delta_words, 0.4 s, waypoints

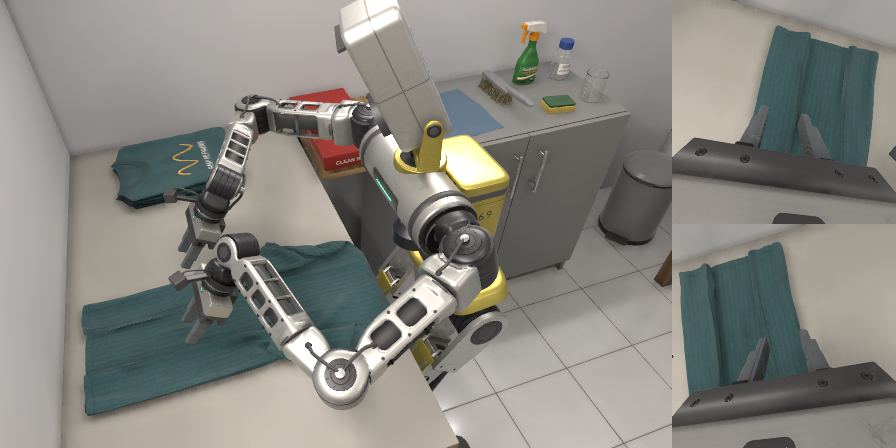R -340 848 818, -51 84 -18, -33 0 94, 43. L -288 846 620, -52 83 -19, -33 0 94, 42. Base. Camera 1748, -1 68 73, 100 1 0

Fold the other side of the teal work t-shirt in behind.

R left 103 down 3 near 25 tipaway 0 L right 54 down 9 away 79 tipright 1 B500500500
